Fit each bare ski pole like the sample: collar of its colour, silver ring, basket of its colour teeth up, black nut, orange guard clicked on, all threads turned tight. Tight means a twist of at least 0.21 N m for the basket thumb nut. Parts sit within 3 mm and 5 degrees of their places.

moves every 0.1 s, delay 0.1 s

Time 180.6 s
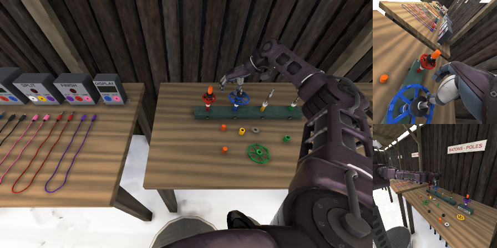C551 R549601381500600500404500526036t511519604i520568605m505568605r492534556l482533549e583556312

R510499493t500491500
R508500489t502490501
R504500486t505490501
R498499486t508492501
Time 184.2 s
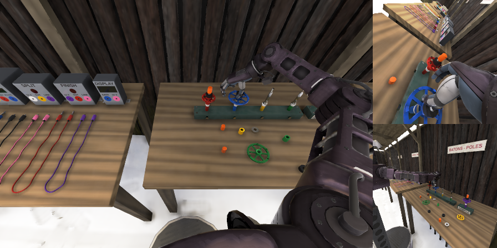C551 R548601376500600500404500527041t517514604i520568605m505568605r492534556l482533549e588556308

R497500506t491499500
R499500506t492496500
R500500506t494494500
R500500506t496492500
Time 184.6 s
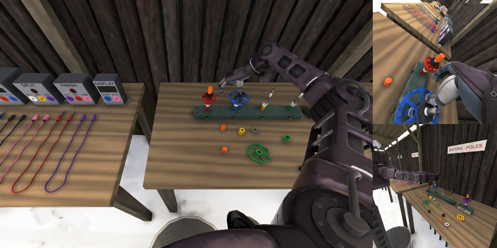C551 R547601377500600500404500527037t512518604i520568605m505568605r492534556l482533549e586556310

R502500505t497491500
R504500505t498490500
R505500504t499490500
R505500503t501489500
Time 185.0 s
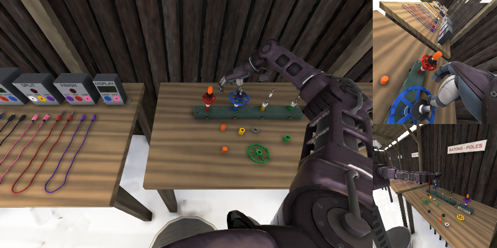C551 R548601380500600500404500526040t509515604i520568605m505568605r492534556l482533549e584556312

R506500501t502490500
R507500500t503490500
R507500498t504491500
R507500497t505492500
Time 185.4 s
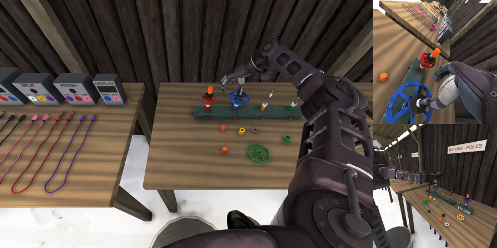C551 R550601382500600500403500526045t508510604i520568605m505568605r492534556l482533549e583556312

R507500496t506493501
R506499495t507495501
R505499494t507497501
R504499493t507500500
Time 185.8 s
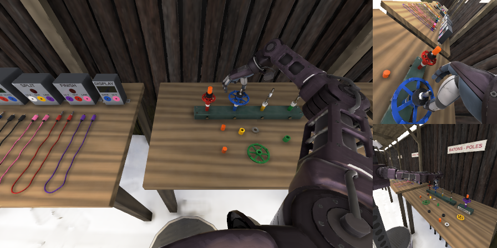C551 R552601381500600501403500526051t509504604i520568605m505568605r492534556l482533549e583556312

R502499493t507502500
R501499492t507503500
R500499492t507505500
R499499492t507506500
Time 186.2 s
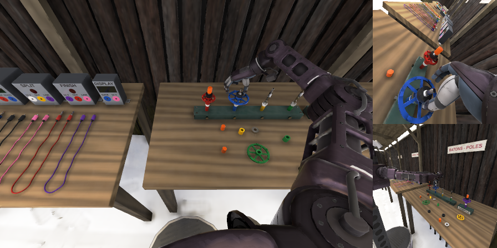C551 R553601379500600500403500526053t511503604i520568605m505568605r492534556l482533549e585556310

R497499492t506507500
R496499492t505508500
R494499493t504510500
R494499494t502511500
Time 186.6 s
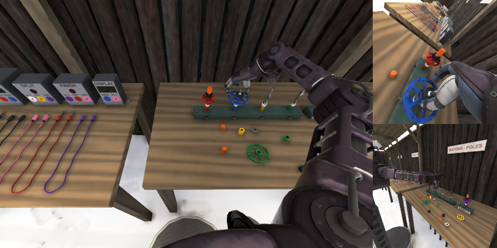C551 R553601377500600500404500526052t515503604i520568605m505568605r492534556l482533549e587556308

R493499495t501512500
R492499497t499512500
R491499499t498511500
R491499499t496511500
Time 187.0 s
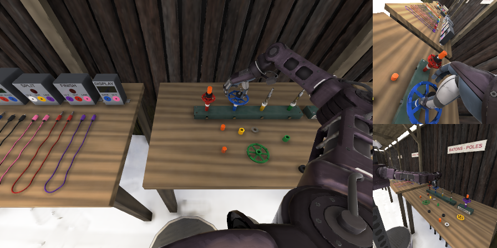C551 R551601375500600500404500526049t518507604i520568605m505568605r492534556l482533549e588556307

R492499501t495510500
R493499503t493507499
R494499504
R494500504t492502499
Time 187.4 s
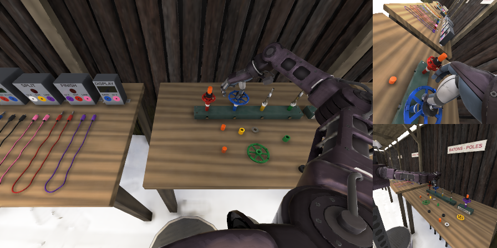C551 R549601375500600500404500527041t518514605i520568605m505568605r492534556l482533549e588557308

R496500505t491499500
R498500506t494496500
R499499506t495494500
R499500506t495492500
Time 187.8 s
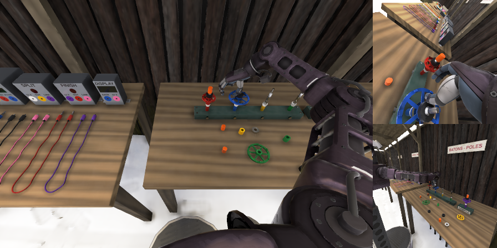C551 R547601377500600500404500526037t513518604i520568605m505568605r492534556l482533549e586557310

R501501505t496491500
R502500504t499491500
R504499504t499490500
R505500504t500489500
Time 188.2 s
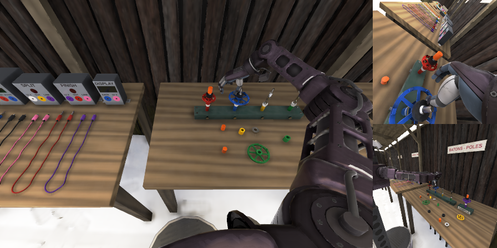C551 R547601380500600500404500526040t510515604i520568605m505568605r492534556l482533549e584557311

R506500503t500489500
R507500501t500488500
R507500499t502489500
R506500498t504490500
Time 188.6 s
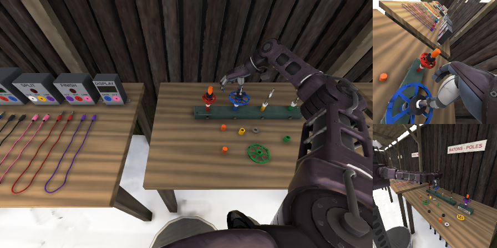C551 R549601381500600500404500526044t508511604i520568605m505568605r492534556l482533549e582557312

R507500497t505491500
R508500495t506491500
R508500494t507489500
R505499494t508494500
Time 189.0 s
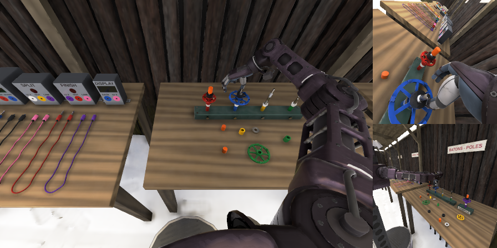C551 R552601381500600500403500526049t509507604i520568605m505568605r492534556l482533549e583557312

R503499493t508497501
R501499493t506501501
R500499493t504504501
R500499493t503507501
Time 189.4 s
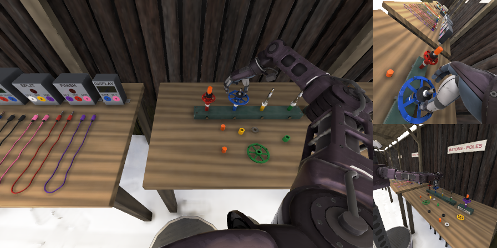C551 R553601380500600500403500526056t514500604i520568605m505568605r492534556l482533549e585557311

R499499492t503508500
R497499492t502509500
R496499494t501510500
R495499495t500510500
